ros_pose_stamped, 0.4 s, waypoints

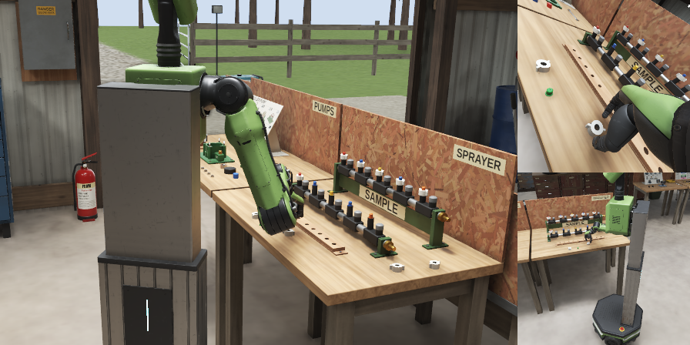R 399 -296 41, 0 0 -100, 89 -46 0, 25, tips 15 19 124, 15 75 125, 6 43 75, -10 40 67. Base. Camera -1494 -506 743, 95 16 -27, 17 -99 2
pose: {position: {x: 0.3985, y: -0.2961, z: 0.0410}, orientation: {x: 0.854, y: 0.520, z: 0.002, w: 0.001}}
gripper: {position: 0.0253}
thumb: {thumb_x: 0.0149, thumb_y: 0.0188, thumb_z: 0.1243}
index: {index_x: 0.0154, index_y: 0.0749, index_z: 0.1250}
middle: {middle_x: 0.0061, middle_y: 0.0435, middle_z: 0.0746}
ring: {ring_x: -0.0099, ring_y: 0.0403, ring_z: 0.0666}
base: {forward: 0.0000, left: 0.0000, turn_left: 0.000}

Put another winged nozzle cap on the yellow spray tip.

pose: {position: {x: 0.4026, y: -0.2960, z: 0.0354}, orientation: {x: 0.854, y: 0.520, z: 0.002, w: 0.001}}
thumb: {thumb_x: 0.0150, thumb_y: 0.0188, thumb_z: 0.1242}
middle: {middle_x: 0.0061, middle_y: 0.0435, middle_z: 0.0747}
ring: {ring_x: -0.0099, ring_y: 0.0403, ring_z: 0.0667}
